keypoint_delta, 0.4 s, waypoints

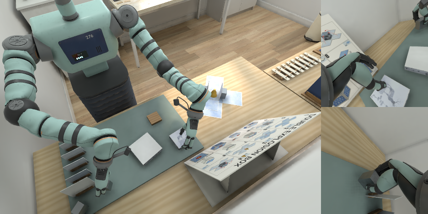R -258 670 138, -26 97 -1, -9 -3 -100, 24, tips 12 20 104, 17 57 105, 4 57 105. L 52 654 308, -36 93 -7, -10 3 99, 51, tips 13 -8 104, 18 -71 105, 4 -71 105. Base. Camera 740, -5 80 60, 100 7 0

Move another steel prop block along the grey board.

R541483651496500477507501506t502526491i500481494m500491497 L501500501499500500499500500t500500500m500500500 B500500500
